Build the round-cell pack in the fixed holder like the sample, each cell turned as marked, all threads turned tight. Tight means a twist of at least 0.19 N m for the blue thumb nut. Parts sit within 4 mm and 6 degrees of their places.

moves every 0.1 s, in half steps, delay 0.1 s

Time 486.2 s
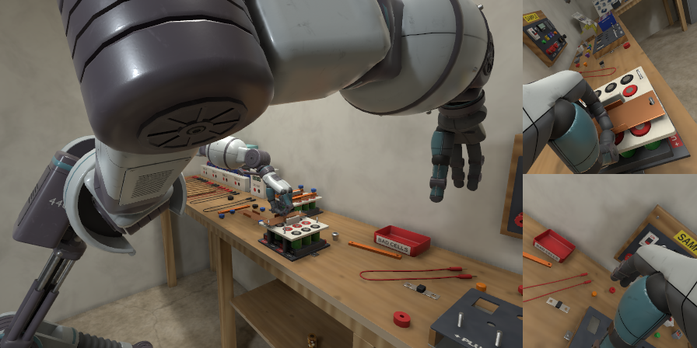C512 R594539386500600501578500562119t521486652i530630654m506630655e485490299 L517596503510599487431517570000t524452633i528434635m509445579e401534589

L500504500
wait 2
Lt501496498i501504498
L500500500t500500499i500501500
Lt500501500i500499500
Lt500501500
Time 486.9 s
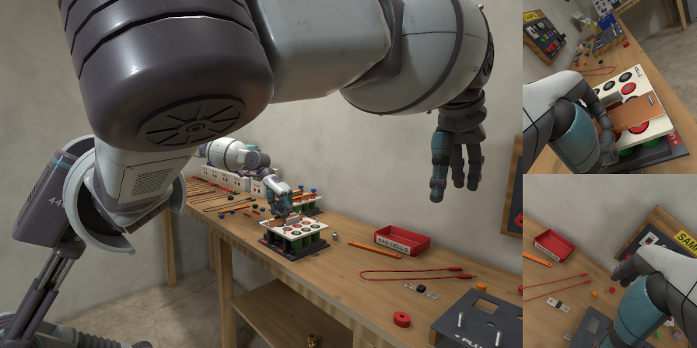C512 R594539386500600501578500562119t521486652i530630654m506630655e485490299 L517597503511599487431517570000t524453633i528434636m509445579e401534590

Lt500501500i500499499
Li500499500
Lt500505500i499494500m500500501
Lt501508500i499489500m500501506
Lt500506500i499492500m500500507
Lm500500507
Lt500499500m500500507
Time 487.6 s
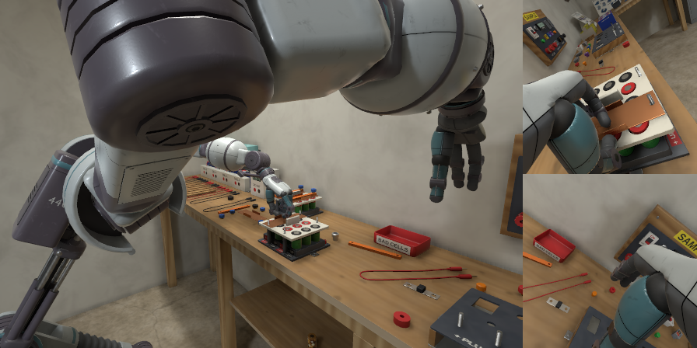C512 R594539386500600501578500562119t521486652i530630654m506630655e485490299 L517597503511599487431517570006t524460633i526423635m509445586e401534590

Lt500499500m500501506
L500496500m500500505
L500488500503502500500
L496478508503508500500
L487472522504518499500
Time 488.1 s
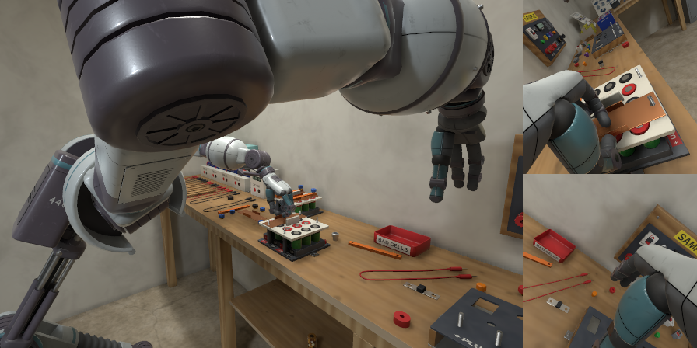C512 R594539386500600501578500562119t521486652i530630654m506630655e485490299 L517595504510599488432516572004t524460633i526423635m509445593e401534590

L473478544507534500500
L459492570513552501500e480526507
L448510588516564501500e482524506
L442522597517572503500e488524504
L440532598517576503500e498520501
